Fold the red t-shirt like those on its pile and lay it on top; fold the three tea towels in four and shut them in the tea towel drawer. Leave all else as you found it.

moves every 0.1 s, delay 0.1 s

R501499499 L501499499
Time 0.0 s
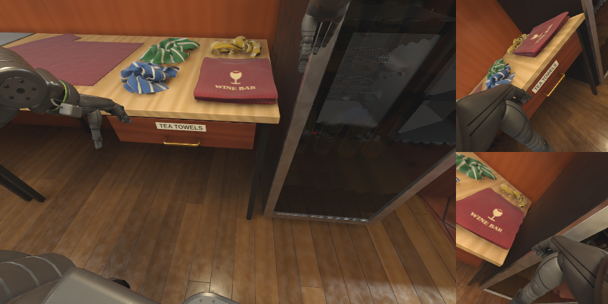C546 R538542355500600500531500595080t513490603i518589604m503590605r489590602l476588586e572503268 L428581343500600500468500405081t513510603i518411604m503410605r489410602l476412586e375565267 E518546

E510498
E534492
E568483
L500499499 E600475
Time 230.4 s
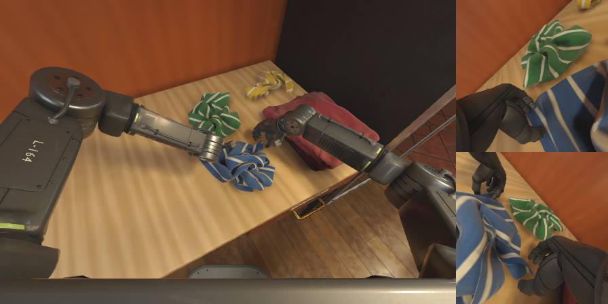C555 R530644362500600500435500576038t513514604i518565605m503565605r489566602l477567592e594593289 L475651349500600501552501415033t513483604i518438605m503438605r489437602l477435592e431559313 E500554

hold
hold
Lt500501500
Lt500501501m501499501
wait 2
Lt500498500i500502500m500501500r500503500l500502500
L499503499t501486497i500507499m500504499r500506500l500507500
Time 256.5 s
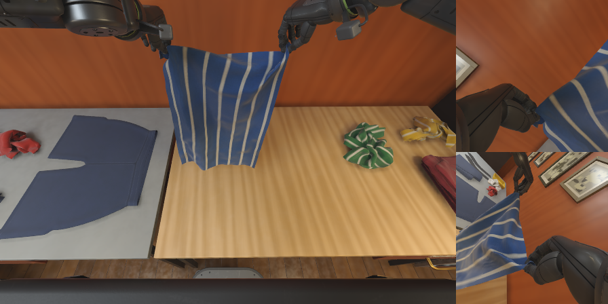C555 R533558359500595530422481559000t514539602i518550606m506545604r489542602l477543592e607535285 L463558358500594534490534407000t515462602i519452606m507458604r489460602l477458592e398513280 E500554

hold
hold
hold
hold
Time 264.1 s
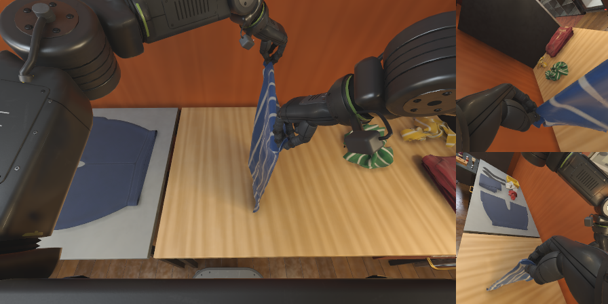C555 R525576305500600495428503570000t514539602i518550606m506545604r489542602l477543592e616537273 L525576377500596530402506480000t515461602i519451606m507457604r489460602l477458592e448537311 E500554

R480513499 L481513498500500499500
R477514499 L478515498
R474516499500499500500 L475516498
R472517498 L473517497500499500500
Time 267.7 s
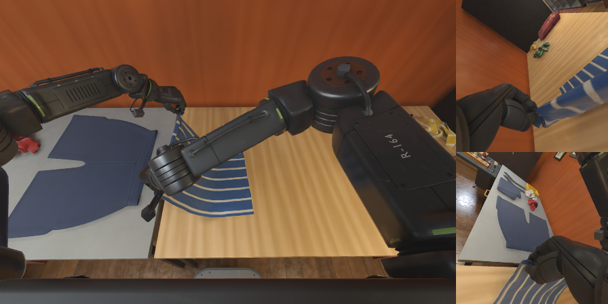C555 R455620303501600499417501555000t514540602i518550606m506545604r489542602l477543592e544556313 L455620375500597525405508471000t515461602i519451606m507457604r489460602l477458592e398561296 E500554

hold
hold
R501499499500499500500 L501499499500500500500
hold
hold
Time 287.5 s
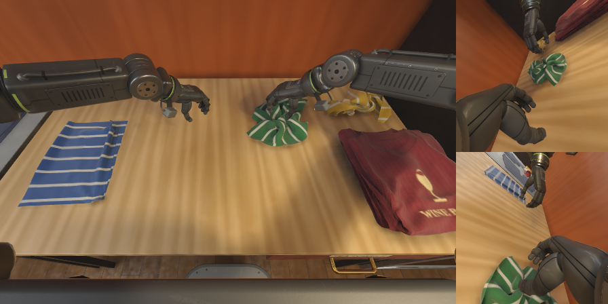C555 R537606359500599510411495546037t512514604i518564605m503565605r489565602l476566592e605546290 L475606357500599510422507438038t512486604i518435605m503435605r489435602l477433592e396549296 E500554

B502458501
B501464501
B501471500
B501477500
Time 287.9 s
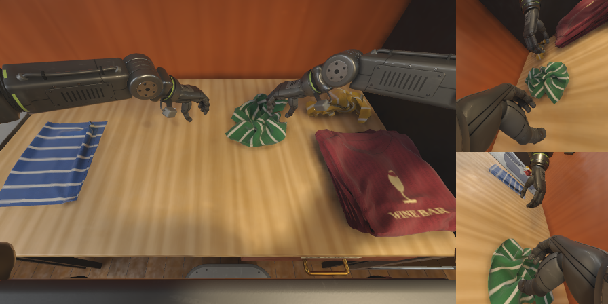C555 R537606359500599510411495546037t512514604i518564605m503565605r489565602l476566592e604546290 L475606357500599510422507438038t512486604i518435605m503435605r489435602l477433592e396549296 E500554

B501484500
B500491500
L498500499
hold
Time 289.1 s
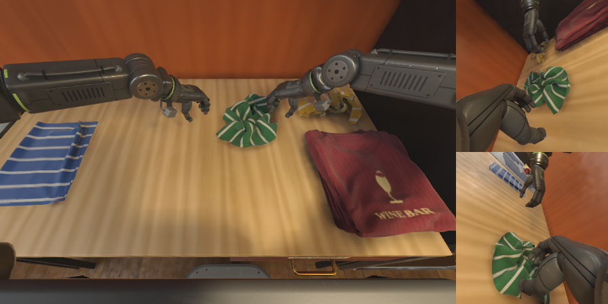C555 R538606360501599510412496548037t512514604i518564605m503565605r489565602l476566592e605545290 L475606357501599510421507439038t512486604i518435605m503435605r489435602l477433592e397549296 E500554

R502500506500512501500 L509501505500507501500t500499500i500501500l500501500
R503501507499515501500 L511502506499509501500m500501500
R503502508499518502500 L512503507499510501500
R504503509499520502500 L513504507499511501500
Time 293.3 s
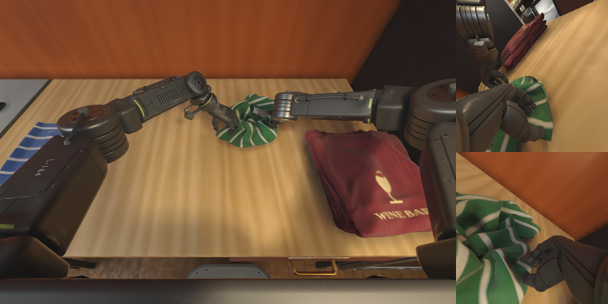C555 R543637376500600505534496594017t513527603i518556604m503558605r489559602l477561592e585559305 L495637367500600505402499519031t513483604i518439605m503439605r489438602l476436592e435576310 E500554

hold
hold
hold
hold
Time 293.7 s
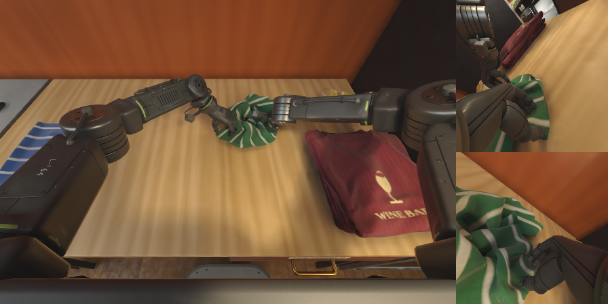C555 R543639375500600505534495594025t512521604i518558605m503558606r489558602l477561592e585560306 L495639367500600505402499519031t513483604i518439605m503439605r489438602l476436592e436576310 E500554

hold
L500500499
R500500499 L499501499
R500501499 L499502499
R500502499 L499503498
R500503499 L500503498
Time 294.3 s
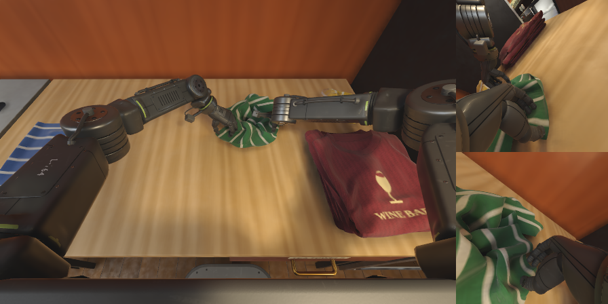C555 R543639375500600505534495594025t512520604i518558605m503558606r489558602l477561592e585560306 L494639367500600505402499519031t513483604i518439605m503439605r489438602l476436592e436576310 E500554

L500503498
L500504499
hold
Lt501499500
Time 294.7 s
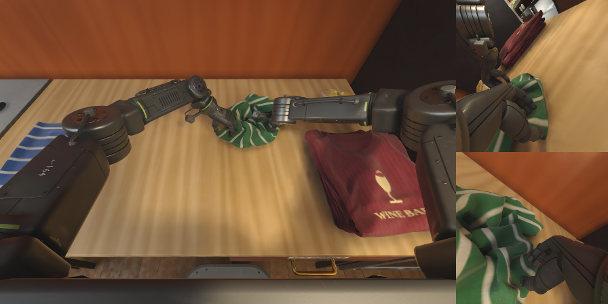C555 R543639376500600505534495594025t512521604i518558605m503558606r489558602l477561592e585560306 L495639368500600505402499518031t512483604i517440605m503439605r489438602l476436592e437576311 E500554

R499502499
hold
Lt500498500
Rt501499501
Rt501502500i500499500m500498499r500496500l500496500 Lt500496500i500502501m500502500r500503500l500503500
Rt502515496i500492498m500495498r500494500l500493500 L499503498t501486497i500506499m500504499r500506500l500507500
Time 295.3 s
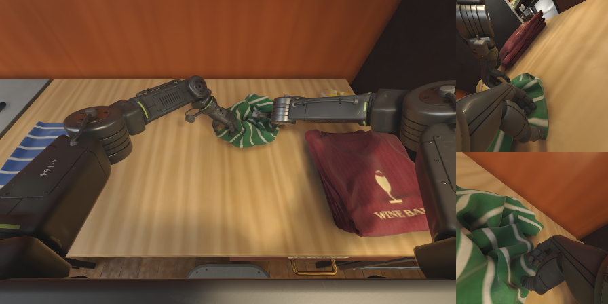C555 R543639376500600505534495594024t512521604i518558605m503558606r489558602l477561592e584560306 L495639368500600505402499518031t512483604i518440605m503439605r489438602l476436592e437576311 E500554

R500503500t503526490i499486496m500492497r500494500 Lt503470489i500515496m500509497r500506500
R500502500t503526489i499486495m500492497l500496500 L498503499500500501500t505463482i499521493m500512496r500506500l500505500
Rt501513495i500493498m500495499r500497500l500497500 Lt503478490i499514496m500508498r500505500l501504499
R500500498t500503500i500497500m500498501l500497500 Lt498522507i500490503m500493503r500497500l501497500
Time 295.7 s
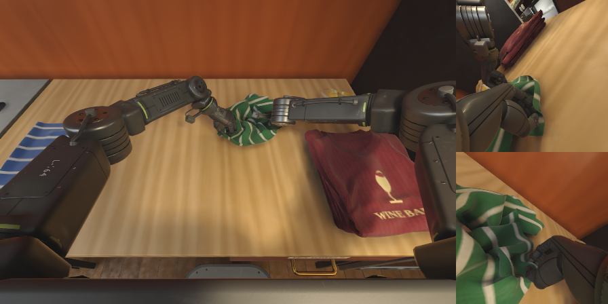C555 R543640376500600505534496594000t514538599i517549603m503551603r489552602l477554592e584561306 L495640367500600505402499519000t514460598i517450603m503448603r489445602l476443592e437576310 E500554

R500501499t500499501i500498500m500499501r500497500l500497500 L499502498t499526507i501489503m500490503r500495500l500495500
R500499499t500500501i500497500m500498500r500497500l500497500 L500500499500500500500t499529506i501488502
Ri500496499m500497499r500497500l500497500 Lt500513502i501489502m500496501
Rt500502500 Lt500507501i501492502m500500501
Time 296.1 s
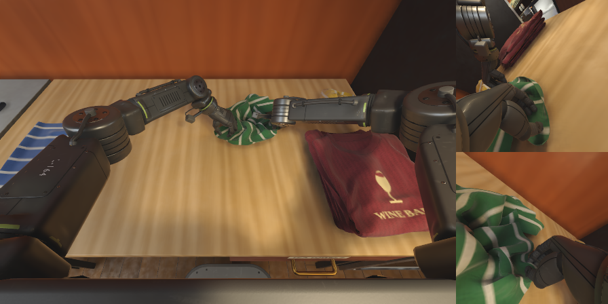C555 R543640376500600505534495594001t514537601i517550604m503550604r489549602l476550592e584561306 L495639368500600505402499519024t513479604i517444605m503441605r489442602l477440592e437576311 E500554

R499500500i500496499r500498500 Lm500501500
Rt500503499 Li501494501
Rt500500501i500498500m501499500 L499502498t500501500i501497501m500502499r500501500l500501500
R500499499t501511495i500492497m501496499l500499500 L499500498t500492500i500506500m500506500r500506500l500505500
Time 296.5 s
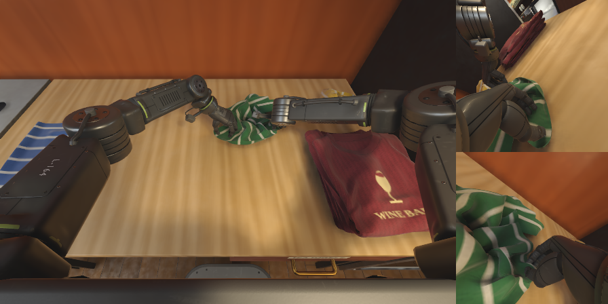C555 R543640376500600505534495594000t514536602i517549604m503549604r489546602l476548592e584561306 L495639368500600505402499519031t513484605i518441606m503441606r489442602l477440592e437576311 E500554

R500496498t503524486i499484493m501491497r500499500 L499498498i500507500
R500492498t505531479i499480490m500489495l500498500 L498494498t500492499i500509499m500505500r500506500l500505500
R500487497m500489495r500499500 L498489498t500492499i500508499m500506500r500506500l500506500
R501483497t506530479i501479490r500499500 L498483498t500493499i500507499m500506499r500506500l500506500
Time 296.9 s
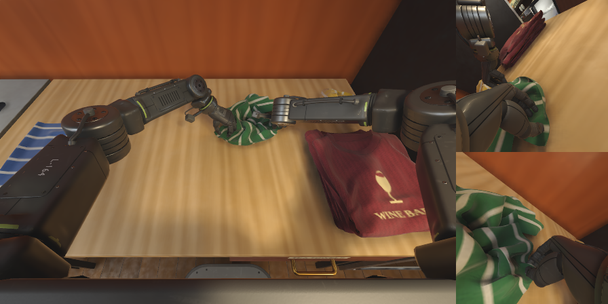C555 R543639375500600505534496594000t513537601i515549604m504548604r489546602l476547592e585560306 L494639367500600505402499519017t513477605i518447606m503447606r489448602l477445592e436576310 E500554

R501481496t505530479i499478490m501489495r500498500l501499500 L498481498i500505500m500506500r500506500l500506500
R501481496t505530479m501488495 L498480499t500496500i500505500m500505500r500506500l500506500
R501480497l500499500 L498481499t500496500i500505500m500505500r500506500l500506500
R500483497t505531478i498477488r500499500l500498500 L499483499t500496500m500505500r500503499
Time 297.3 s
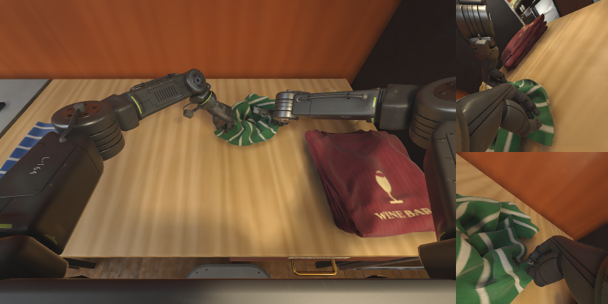C555 R543634375500600505534495594000t514538601i518549605m503548605r489544602l477546592e587557305 L494634367500600505402499518003t513470604i518454606m503454606r489455603l476452592e434573311 E500554

R501486498m502488494r500499500 L499486499t500496500
R501491498 L499491499t500496500
Lt501490497i499506498m501503499
Lt503474487i498515493m501507496
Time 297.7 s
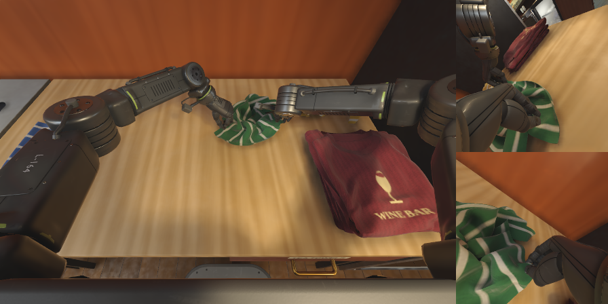C555 R543629374500600505534495594000t514538601i518549605m505547605r489543602l477544592e588555304 L494629367500600505402499519000t513466605i518457606m503458606r489458602l476456592e432571311 E500554

Lt504473485i498517492m501507495
R499499499 Lt503482491i499512495m500505497
Lt502493497i500507498m500502499
Lt500502500i499501499m499500500
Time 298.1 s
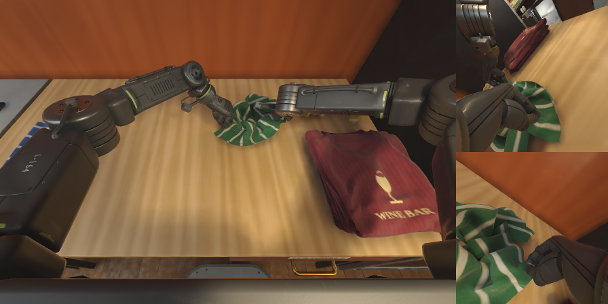C555 R543629374500600505534495594000t514539601i518549605m506547605r489543602l477544592e589555304 L494629367500600505402499519000t512460603i519458605m504459605r489458602l476456592e432571311 E500554

Li497499500
hold
L500499498i500502500
Lt501502500i500500501m500499500r500498501l500498500
L501501497t500504500i500497500m500497500r500497500l500497500
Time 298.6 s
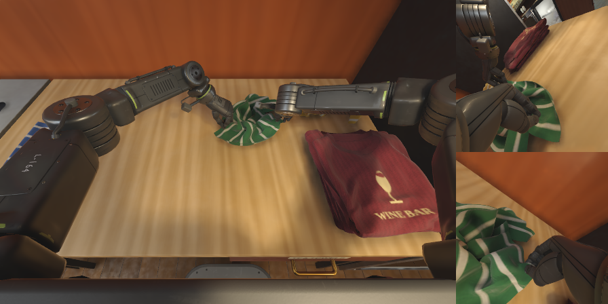C555 R543629374500600505534495594000t514539601i518549605m506547605r489543602l477544592e588555304 L494629367500600505402499519000t511463603i519458605m503459605r489458602l476456592e432571311 E500554

L500502498t500511501i500491500m500490501r501492500l500491500
L500503498t500505501i501493501m500496500r500497500l500497500
L500503498t501507501i500490500m500493500r500493500l500495500
L500504498t501503501i499496500m500497500r500497500
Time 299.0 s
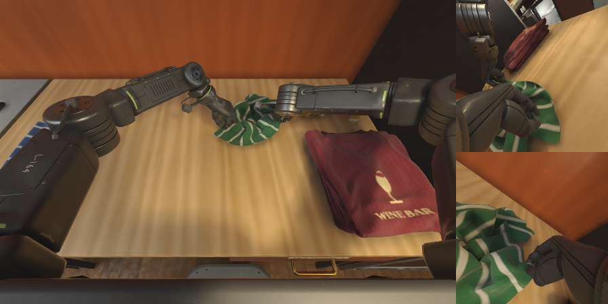C555 R543629374500600505534495594000t514539601i518549605m506547605r489543602l477544592e588555304 L494629367500600505402499519006t511470603i519452606m503452606r490452602l476450592e432571311 E500554

L500505498t501508501i499493499m500492500r500491500l501493500
L499505499t501502501i499499499m500498500r500497500l501497500
L499506499t500506500i499495499m500494500r500493500l500493500
L500507499t500508500i500492500m501491500r500492500l500491500
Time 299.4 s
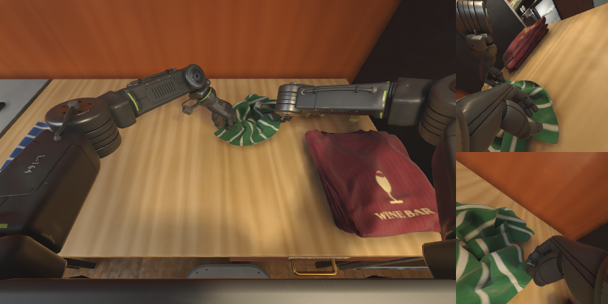C555 R543629374500600505534495594000t514539601i518549605m506547605r489543602l477544592e588555304 L494631367500600505402499519018t513476605i518446605m503446605r489445602l477445592e433572311 E500554

L500509498i500492500r500492500
L500510498m500495500l500495499
L500511498
L500511499l500499500
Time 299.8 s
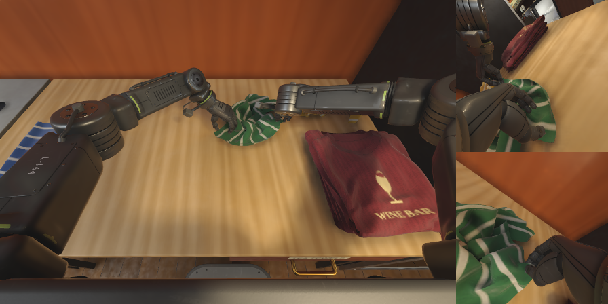C555 R543629374500600505534495594000t514539601i518549605m506547605r489543602l477544592e588555304 L494634367500600505402499519033t512483604i518438605m504438605r489437602l477436592e433574311 E500554

L500511499
L499510499
hold
L499503498
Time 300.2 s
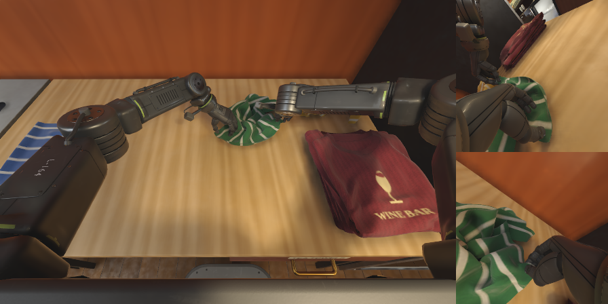C555 R543629374500600505534495594000t514539601i518549605m506547605r489543602l477544592e588555304 L494637367500600505402499519034t512484604i518437605m503437605r489437602l477435592e435576310 E500554

hold
hold
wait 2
L500501499
L500502499
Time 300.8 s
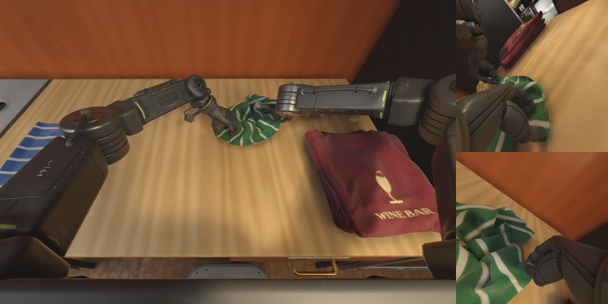C555 R543629374500600505534495594000t514539601i518549605m506547605r489543602l477544592e588555304 L494638367500600505402499519034t512484604i518437605m503437605r489437602l477435592e435576310 E500554

L500503499
hold
L500502498
L499502498
hold
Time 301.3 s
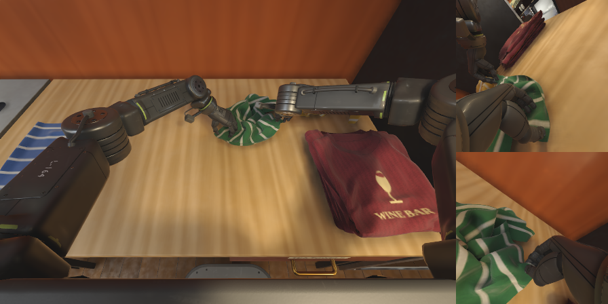C555 R543629374500600505534495594000t514539601i518549605m506547605r489543602l477544592e588555304 L494639367500600505402499519034t512484604i518438605m503437605r489437602l477435592e436577310 E500554

hold
Lt501495499i500502500m500501499r500504500l500504500
Lt502479495i500510498m500506498r500506500l500506500
Lt504466487i500518495m501510497
Lt504466484i500520494m501511497r500504500l500504500
Lt503478489i499514496m500509498r500505500l500505500
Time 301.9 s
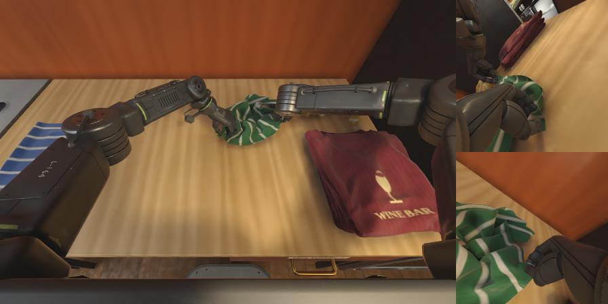C555 R543629374500600505534495594000t514539601i518549605m506547605r489543602l477544592e588555304 L494640367500600505402499519008t514466600i518447603m503443603r489442602l477440592e436577310 E500554

L500500499t501489496i499510498r500505500l500505500
L500501499t500495499i499507499m500504500r500505500l500505500
Lt500501501i500505499m500503500r500504500l500504500
Lt499503502i500504500m500502501r500504500l500504500
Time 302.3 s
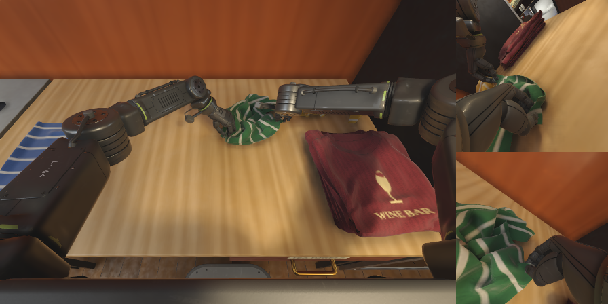C555 R543628374500600505534495594000t514539601i518549605m506547605r489543602l477544592e588555304 L494640367500600505402499519000t514460599i517449604m503447604r489448602l477446592e436577310 E500554

Lt499505502i500502500
Lt499504502m500501500l500501500
Lt499506502i500498501m500499500r500498500l500498500
L498501499t499509503i500495502m500496501r500494500l500494500
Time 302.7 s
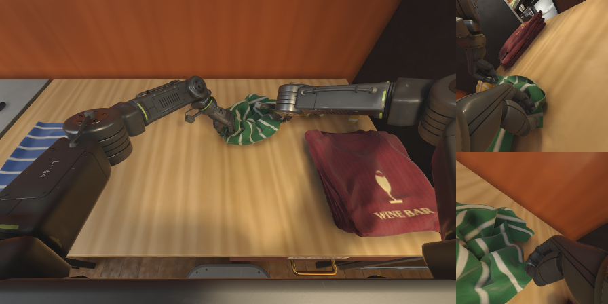C555 R543629374500600505534495594000t514539601i518549605m506547605r489543602l477544592e588555304 L494640367500600505402499519003t513466602i517451604m503449604r489451602l477450592e436577310 E500554

Lt499510502i500494501r500493500l500493500
L499502499t500509502i501494502
Lt500508501i501494501r500498500
Lt501499500i500498501m500501500r500505500l500505500
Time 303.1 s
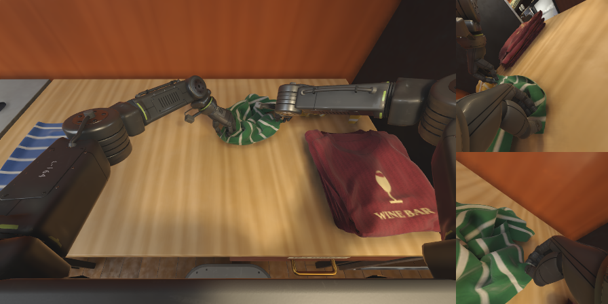C555 R543629374500600505534495594000t514539601i518549605m506547605r489543602l477544592e588555304 L494639368500600505402499519014t512474604i517448605m503446605r489444602l477443592e436577310 E500554

L499502498t501489497i500503499m500503499r500507500l500507500
Lt502478492i500509497m500506498
Lt504471486i499514495m500508497
Lt505472482i499515493m501509496
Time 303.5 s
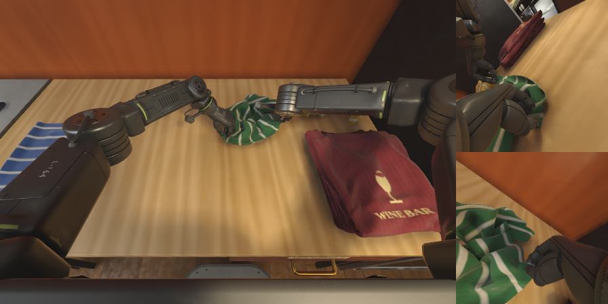C555 R543629374500600505534495594000t514539601i518549605m506547605r489543602l477544592e588555304 L494640367500600505402499519001t513464601i518451603m503449604r489451602l477449592e436577310 E500554

Lt505471481i499517492r500501500l500501500
Lt505470480i500518492m501508496r500501500
Lt505470480i499519492m500509497r500502500l500502500
L500502499t504470479i497520491m500510496
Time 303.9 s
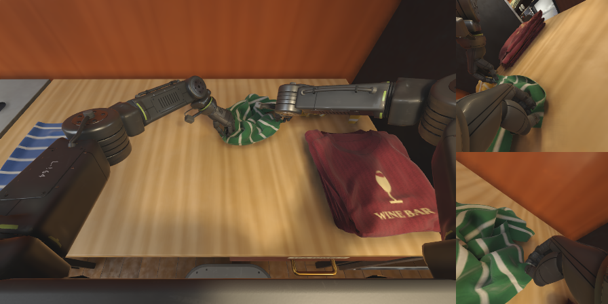C555 R543629374500600505534495594000t514539601i518549605m506547605r489543602l477544592e588555304 L494640367500600505402499519000t515462601i520450604m504450604r489452602l477450592e436577310 E500554

Lt504469479r500502500l500502500
Li497521490m500511495r500502500l500502500
L499502499
Lt505469478
Li498522490r500501500
hold
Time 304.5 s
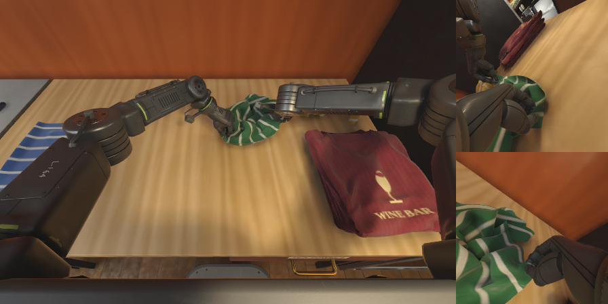C555 R543629374500600505534495594000t514539601i518549605m506547605r489543602l477544592e588555304 L494640367500600505402499519000t514462601i518450604m504451604r489454603l477453592e436577310 E500554

hold
R500498499 L499501498
L499499498t505468478m500511495r500501500l500501500
R500496499 L499496498501499500500
R500494499501500500500e499494500 L499492498501498500500
R500490498 L499488499501496500500t505468477i498524489m501511495r500502499
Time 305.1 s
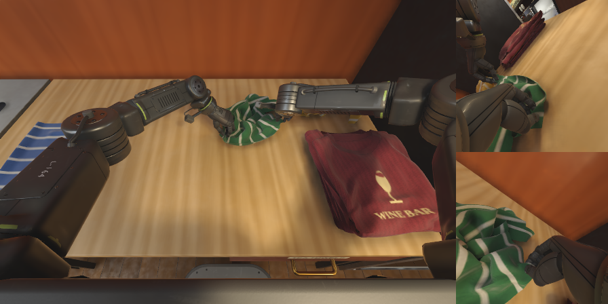C555 R543628374500600505534495594000t514539601i518549605m506547605r489543602l477544592e588555304 L494639367500600505402499518000t514462602i519450605m503452604r489455603l476454592e435577310 E500554

R501488498 L499483498501495500500
R501485498501500500500 L498479498501494499500m502511495l500501500
R501483498502500500500 L497475497502494499500m502511495
R501479497 L496472496502493499500t505468477i500525488
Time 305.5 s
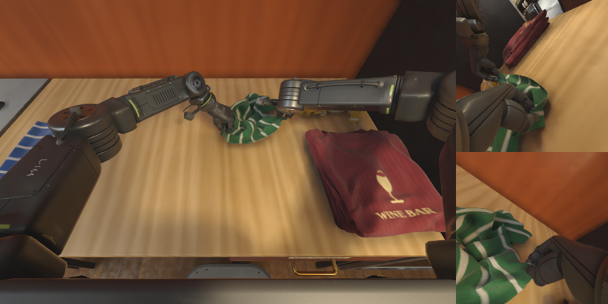C555 R544624374500600506534495594000t514539601i518549605m506547605r489543602l477544592e589551303 L494634367500600506401499514000t514461601i516449605m503453604r489456602l476454592e431574310 E500554

R500476496502500500500 L495468496502492499500e480479499
R500473496502500500500 L494465496502491499500e479477498
R500471496503500500500 L494463495502490499500m500512494
R499470495503500500500 L493462495503488499500
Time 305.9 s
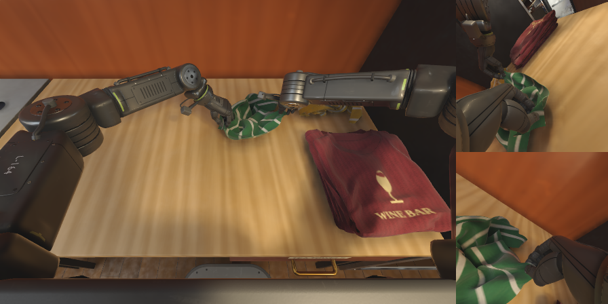C555 R544618373500600508534492594000t514538601i518549605m506547605r489543602l477544592e591548302 L493625366500600509400500505000t514461601i517449606m504452605r489456602l476455592e424569309 E500554

R499469495504500500500 L491461494503486498500
R497467494504500500500 L488459493504484497500t505468477i499526487r500501500
R496465493505500500500 L486459492504483496500l500501500
R494464492505500500500e502483495 L484458491505482496500
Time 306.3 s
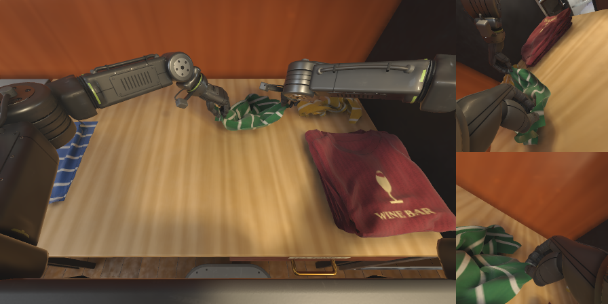C555 R544608372500599512534489593000t514538601i518549605m506547605r489543602l477544592e594544300 L490613365500599512400501490000t514460601i517449606m502453605r489457602l476455592e415561307 E500554

R493463492505500500500 L483458490505482497500
R492462492505500500500 L482458490505482497500e473470483
R491461491505500500500e498477495 L481457489505482497500
R491460491505500500500e496473494 L482457489504482496500
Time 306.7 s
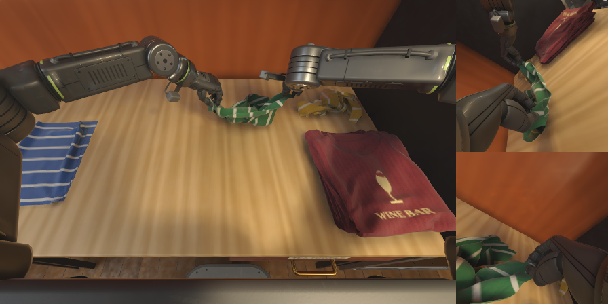C555 R542597370500598517534484593000t514538601i518549605m506547605r489543602l477544592e595539298 L485600363501598518404506471000t514460602i518449606m502453605r489457602l476456592e405553302 E500554

R491461491505500499500e494472494 L483457488504482496500
R491461491505500499500e493470492 L485458488504482496500
R492462491505500499500e494471491 L487459489504482496500
R493462491505499500500e496475490 L489459489504483496500
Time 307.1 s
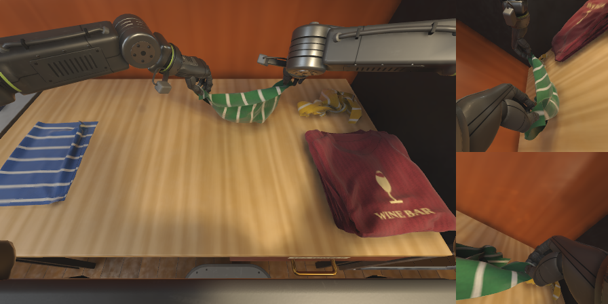C555 R539584368500597523534478592000t514538601i518549605m506547605r489543602l477544592e594530296 L479586360501597523413512453000t514460602i518449606m502453605r489457602l476456592e398544296 E500554

R493462491505499500500e496474489 L490459489504484496500
R493462491505498500500e494472488 L491460489504485496500
R492461491506498499500e495474488 L491460488503485496500
R492462491506498499500e496478488 L492461488503485495500
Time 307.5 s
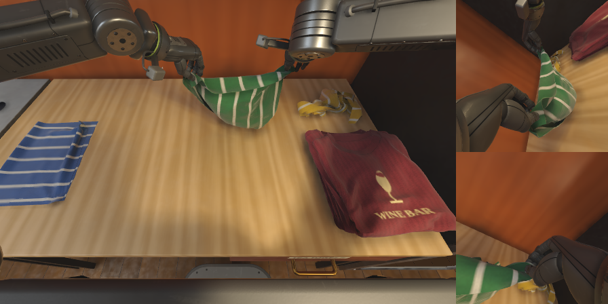C555 R537572366500596528533473591000t514538601i518549605m506547605r489543602l477544592e593521292 L476573357500596528423518438000t515460602i518449606m502453605r489457602l476456592e394538291 E500554

R493464491505499499500e495479488 L492462488503486495500
R494466491505499500500e493477487 L494465489503487496500
R494469492504499500500e494480488 L495468490503488497500
R494472493504499500500e495485490 L496472491503489497500
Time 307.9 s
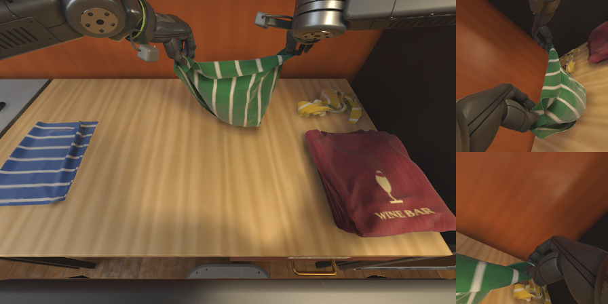C555 R534561363500594534531468589000t514538601i518549605m506547605r489543602l477544592e591514288 L473561354501595531435524428000t515460601i518449606m502453605r489457602l476456592e392534288 E500554

R495476494503499500500e497490493 L497476492502491497500
R497481495503499500500 L498480493502493498500
R498484495 L499484494501494498500
R498489496 L499488495501495499500
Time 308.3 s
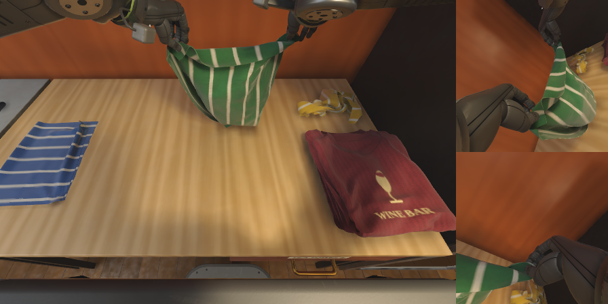C555 R532553362500593538530464588000t514538601i518549605m506547605r489543602l477544592e590510285 L472553352501594533444528422000t515460601i518449606m502453605r489457602l476456592e392530286 E500554

R499492497501500500500 L500492496
R499495498
hold
hold
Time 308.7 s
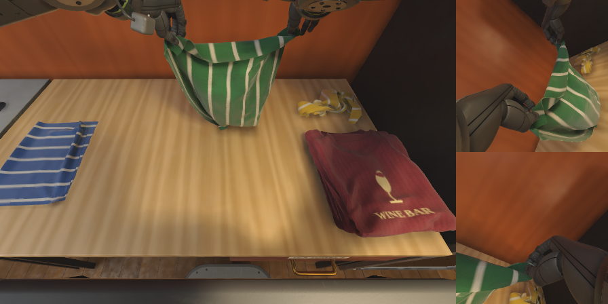C555 R532550361500592539530463588000t514538601i518549605m506547605r489543602l477544592e590509284 L472550351500594534448529420000t515460601i518449606m502453605r489457602l476456592e392529285 E500554

L500499499
hold
hold
hold
